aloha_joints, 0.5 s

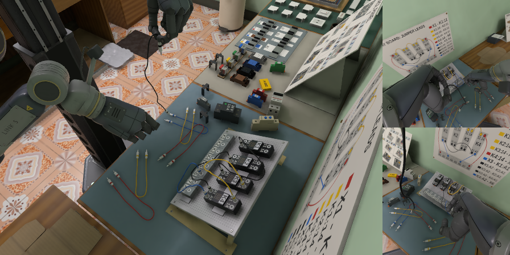R joints 57 53 -79 128 48 -81 54, 399 -78 215, -7 35 -93, 98 20 0, 10, tips 17 29 107, 18 64 108, 6 43 74, -10 41 66, -21 39 59. L joints 32 86 -47 117 77 -98 68, 398 31 395, -9 -35 -93, -97 26 0, 0, tips 18 -39 107, 19 -50 108, 7 -45 63, -11 -43 56, -22 -42 51. Torso joints 613. Base. Camera 746 -315 734, -37 46 -80, 82 58 -5
[0.559, 1.501, -0.822, 2.038, 1.351, -1.709, 1.194, 0.00, 0.018, -0.039, 0.107, 0.019, -0.050, 0.108, 0.007, -0.045, 0.063, -0.011, -0.043, 0.056, -0.022, -0.042, 0.051, 0.995, 0.926, -1.380, 2.241, 0.842, -1.405, 0.934, 0.10, 0.017, 0.029, 0.107, 0.018, 0.064, 0.108, 0.006, 0.043, 0.074, -0.010, 0.041, 0.066, -0.021, 0.039, 0.059, 0.613, 0.000, 0.000, 0.000]

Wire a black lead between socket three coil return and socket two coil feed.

[0.558, 1.502, -0.823, 2.036, 1.350, -1.709, 1.193, 0.00, 0.019, -0.049, 0.101, 0.021, -0.040, 0.101, 0.007, -0.045, 0.063, -0.011, -0.043, 0.056, -0.022, -0.042, 0.051, 1.327, 0.784, -1.683, 2.150, 0.798, -1.167, 0.620, 0.10, 0.017, 0.030, 0.107, 0.017, 0.065, 0.108, 0.006, 0.043, 0.074, -0.010, 0.041, 0.066, -0.021, 0.039, 0.059, 0.613, 0.000, 0.000, 0.000]
